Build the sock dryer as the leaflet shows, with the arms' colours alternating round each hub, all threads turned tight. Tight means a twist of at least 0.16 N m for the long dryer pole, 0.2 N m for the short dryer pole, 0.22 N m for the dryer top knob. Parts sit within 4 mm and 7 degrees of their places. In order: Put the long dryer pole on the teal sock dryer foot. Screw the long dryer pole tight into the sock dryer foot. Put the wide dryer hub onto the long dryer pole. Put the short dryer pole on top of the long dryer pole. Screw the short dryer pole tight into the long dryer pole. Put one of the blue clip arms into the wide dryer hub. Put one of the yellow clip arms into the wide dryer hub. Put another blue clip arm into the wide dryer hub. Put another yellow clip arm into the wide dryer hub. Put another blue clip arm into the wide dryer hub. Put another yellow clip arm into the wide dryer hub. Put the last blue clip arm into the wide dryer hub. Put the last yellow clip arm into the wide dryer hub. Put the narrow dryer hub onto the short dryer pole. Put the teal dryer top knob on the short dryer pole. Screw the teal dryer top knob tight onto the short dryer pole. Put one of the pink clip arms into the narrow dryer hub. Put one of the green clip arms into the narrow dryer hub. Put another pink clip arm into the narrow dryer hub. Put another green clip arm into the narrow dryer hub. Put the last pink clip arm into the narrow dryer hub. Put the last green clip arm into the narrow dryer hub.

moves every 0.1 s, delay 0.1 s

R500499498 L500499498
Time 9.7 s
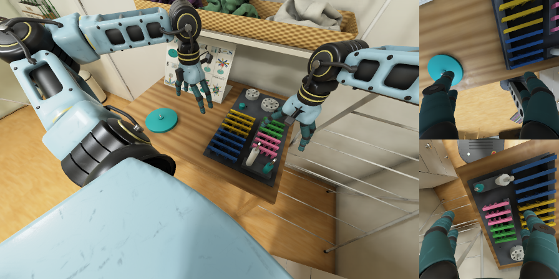C556 R563588319500600500429500571112t519434631i519566631m481566631r481434631e576514246 L489582353500600500571500429112t519566631i519434631m481434631r481566631e417533326 E545555

Re507508501
R500500498e518519501
Re525530502
R500500499e526537503
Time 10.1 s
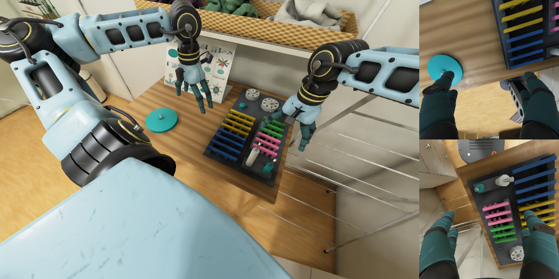C556 R563588319500600500429500571112t519434631i519566631m481566631r481434631e581519246 L489582353500600500571500429112t519566631i519434631m481434631r481566631e418533326 E545555

Re523542504
Re518544504
Re513546504
R501499496t500508500i500492500m500492500r500508500e510543502
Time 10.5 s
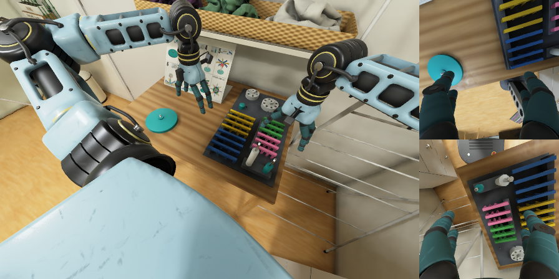C556 R563588319500600500429500571112t519434631i519566631m481566631r481434631e589534247 L489582353500600500571500429112t519566631i519434631m481434631r481566631e417533326 E545555

R501495487500499500500t500512500i500488500m500488500r500512500e512528496
R500490475500497500500t500511500i500489500m500489500r500511500e517509487
R500484461500495500500t500511499i500489499m500489499r500511499e524497477
R501481449500492500500t500511500i500489500m500489500r500511500 L499499498
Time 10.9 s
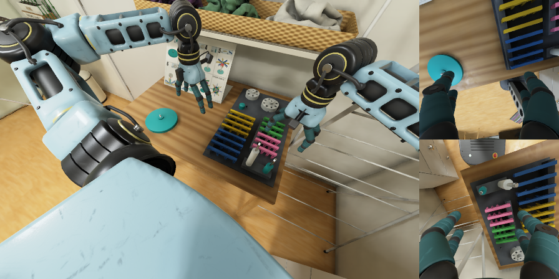C556 R563586314500600500428500569092t519446631i519554632m481554632r481446632e592541245 L489582353500600500571500429112t519566631i519434631m481434631r481566631e417533326 E545555

R507479439500487500500t500511500i500489500m500489500r500511500e533488459
R513480433499482500500t500512500i500488500m500488500r500512500e533484451
R519482429499478500500t500512500i500489500m500489500r500511500
R523484428498474500500t500512500i500489500m500489500r500511500
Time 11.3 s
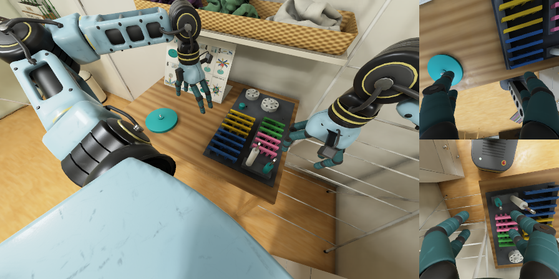C556 R566579294500600502418499557064t519461631i519541631m481541631r481459631e604537231 L489582353500600500571500429112t519566631i519434631m481434631r481566631e417533326 E545555

R527484427498472500500t500510500i500488500m500488500r500512500e525507438
R529485428498471500500t500505500i500490500m500490500r500510500
R531486428498470500500t500504500i500495500m500495500r500505500
R532487428498470500500t500504499i500495499m500495499r500505499
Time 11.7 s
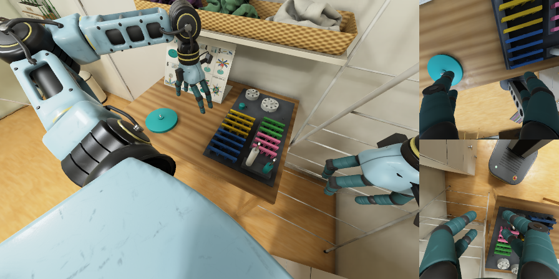C556 R575574269500600502404500526041t519472631i519529631m481529631r481471631e613538208 L489582353500600500571500429112t519566631i519434631m481434631r481566631e417533326 E545555

R532487428498469500500t500501500i500498500m500498500r500502500
R532487429498469500500
R532487429498468500500
R532487429498468500500
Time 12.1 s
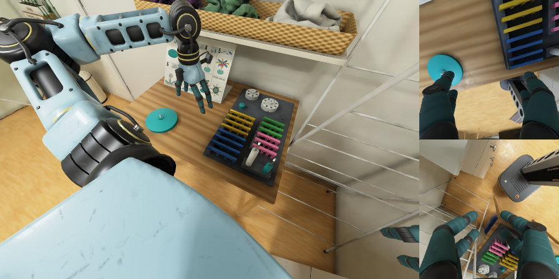C556 R587569244500600502401501489037t519473631i519527631m481527631r481473631e614542180 L489582353500600500571500429112t519566631i519434631m481434631r481566631e417533326 E545555

R532487429498469500500
R529489435498471500500
R521491452499479500500
R512494469499486500500e479501476
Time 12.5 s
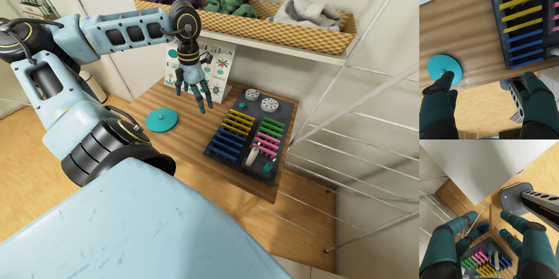C556 R598565220500600501411501455037t519473631i519527631m481527631r481473631e602544154 L489582354500600500571500429112t519566631i519434631m481434631r481566631e417533327 E545555

R508495481499491500500e486498486
R506496484499492500500e486495488
R506496484499493500500e483491486
R506497483499493500500e482490484
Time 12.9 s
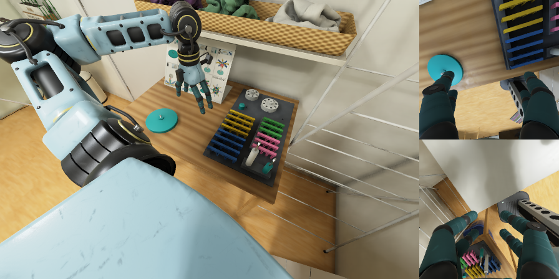C556 R602564213500600501417500444037t519473631i519527631m481527631r481473631e595545146 L489583354500600500571500429112t519566631i519434631m481434631r481566631e417533327 E545555

R506497483499493500500
R507496484500493500500
R510495478500490500500e476488484
R518492460500483500500e457480475
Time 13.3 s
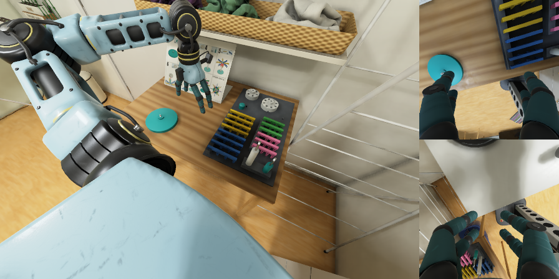C556 R604562207500600500422500437037t519473631i519527631m481527631r481473631e589541141 L489582354500600500571500429112t519566631i519434631m481434631r481566631e417533327 E545555

R525488443500476500500e442471473
R528485433500473499500e438469478
R528485433500473499500e446469488
R525486440500475499500e457471496
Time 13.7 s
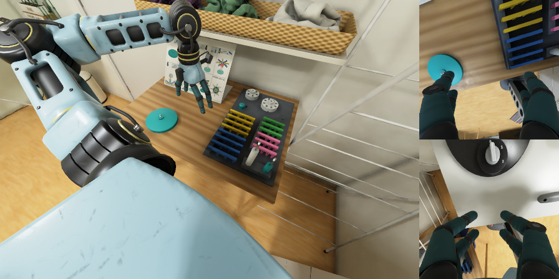C556 R614557185499600501446500416037t519473631i519527631m481527631r481473631e567530132 L489582354500600500571500429112t519566631i519434631m481434631r481566631e418533327 E545555

R522489449500479499500e472481499
R518492460500485499500
R513495472500490500500
R507498484500495500500
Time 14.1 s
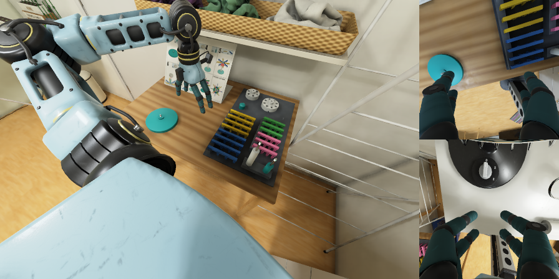C556 R620554170500600500465500406037t519473631i519527631m481527631r481473631e560525132 L489582354500600500571500429112t519566631i519434631m481434631r481566631e418533327 E545555

hold
hold
hold
hold
B500504503
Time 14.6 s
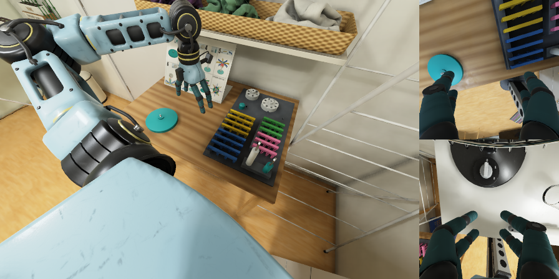C556 R621553169501600500467500406037t519473631i519527631m481527631r481473631e560525132 L489582354500600500571500429112t519566631i519434631m481434631r481566631e418533327 E545555

B500511510
B501521519
B501531528
B501540535
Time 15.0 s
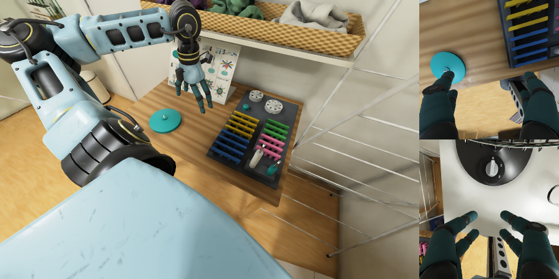C556 R621554169501600501467501406037t519473631i519527631m481527631r481473631e559526133 L488581354500600500571500429112t519566631i519434631m481434631r481566631e417533328 E545555

B501548542
B501554547
B500560553
B499564557
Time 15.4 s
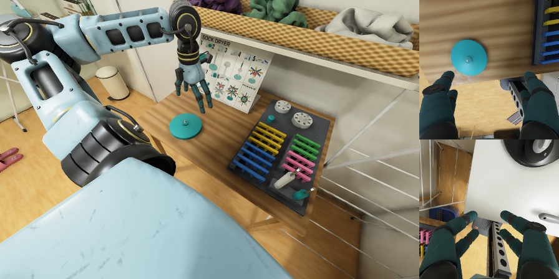C556 R621554169500600500467500406037t519473631i519527631m481527631r481473631e559525132 L488582354500600500571500429112t519566631i519434631m481434631r481566631e417533327 E545555

B499567560
B500569561
B500570561
B500569560
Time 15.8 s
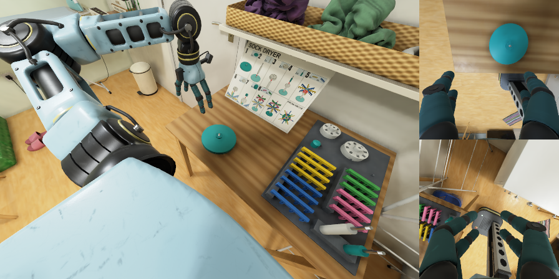C556 R621554169500600500467500406037t519473631i519527631m481527631r481473631e560525132 L489582354500600500571500429112t519566631i519434631m481434631r481566631e417533327 E545555

B500566558
B500561555
B500556550
B500550544
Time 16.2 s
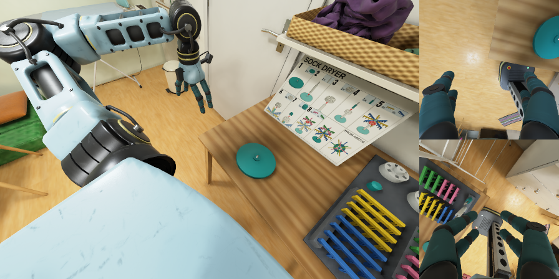C556 R621553169500600500467500406037t519473631i519527631m481527631r481473631e560525131 L489582353500600500571500429112t519566631i519434631m481434631r481566631e418533326 E545555

B500543538
B501535531
B501526523
B501516514
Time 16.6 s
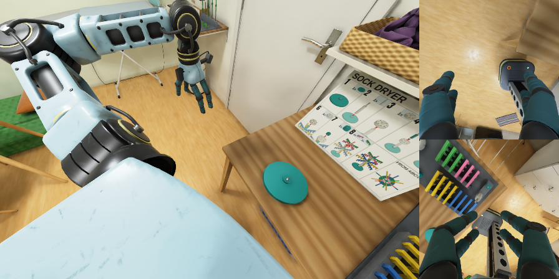C556 R621553169500600500467500406037t519473631i519527631m481527631r481473631e561525131 L489582353500600500571500429112t519566631i519434631m481434631r481566631e418533326 E545555

hold
hold
hold
hold
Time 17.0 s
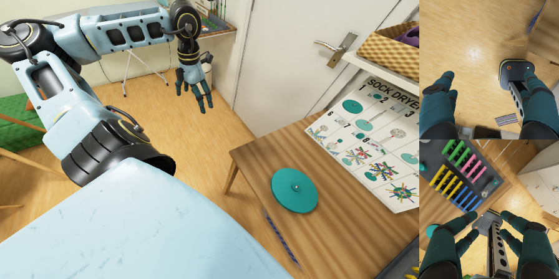C556 R621553169500600500467500406037t519473631i519527631m481527631r481473631e560525131 L489582353500600500571500429112t519566631i519434631m481434631r481566631e418533327 E545555

hold
hold
hold
hold
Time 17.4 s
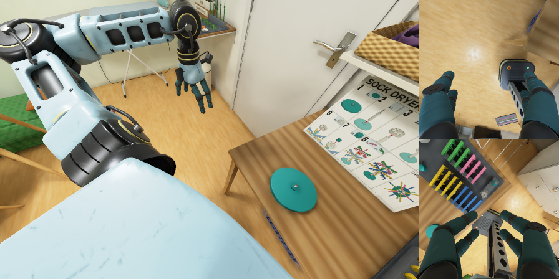C556 R621553169500600500467500406037t519473631i519527631m481527631r481473631e560525132 L489582354500600500571500429112t519566631i519434631m481434631r481566631e418533327 E545555

hold
E494500
E475500
E446499
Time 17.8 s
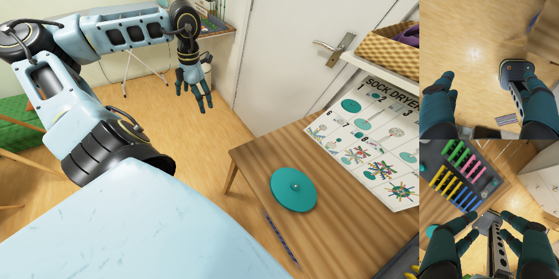C556 R621554169500600500467500406037t519473631i519527631m481527631r481473631e560525132 L488582354500600500571500430112t519566631i519434631m481434631r481566631e417533327 E544555

E414498
E384498
E361498
E346497
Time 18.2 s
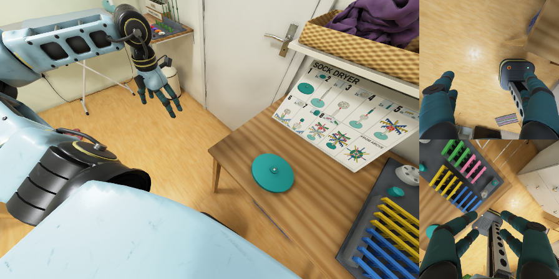C556 R635554208500600500497500400037t519473631i519527631m481527631r481473631e588525154 L453582344500600500589500454112t519566631i519434631m481434631r481566631e393533297 E527555

E340497
E345497
E359498
E382498
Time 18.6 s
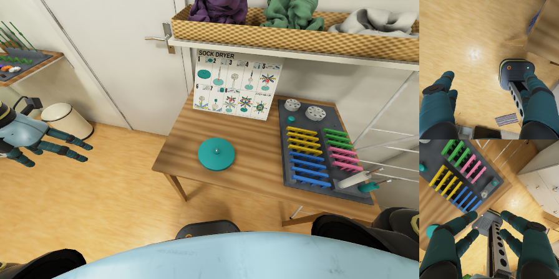C555 R617554304500600500565500424037t519473631i519527631m481527631r481473631e619526233 L391582281500600500597500526112t519566631i519434631m481434631r481566631e379533206 E484554

E411498
E446499
hold
hold
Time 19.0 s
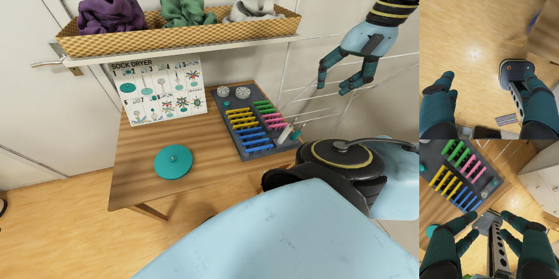C555 R585554340500600500588500452037t519473631i519527631m481527631r481473631e612526273 L381582240500600500581500558112t519566631i519434631m481434631r481566631e396534165 E464554

hold
hold
hold
hold
R501501499500492500500e498494496
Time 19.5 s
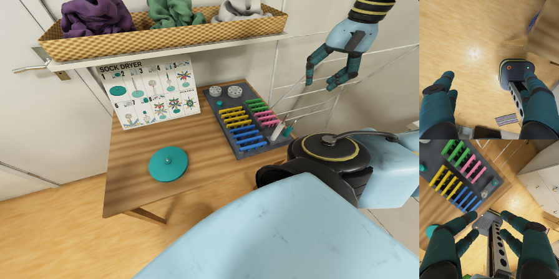C555 R581554343500600500589500455037t519473631i519527631m481527631r481473631e610526277 L381582236500600500579500561112t519566631i519434631m481434631r481566631e398534161 E462554

R502503499500482500500e498494495
R502507499500470500500
R502512501500461500500
R502521505500452500500e504511502
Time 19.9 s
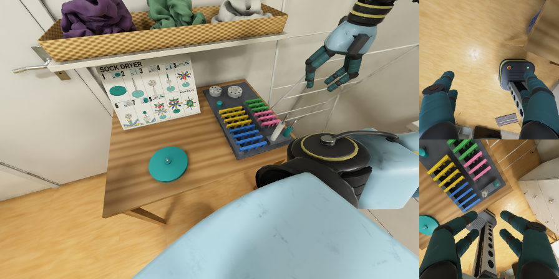C555 R582556343500600500599500484037t519473631i519527631m481527631r481473631e610526276 L381582236500600500579500561112t519566631i519434631m481434631r481566631e398534162 E462554

R502530509500445500500e503509502
R502537511500441500500e503510504
R502541511501439500500e504515505
R502545510501439500500
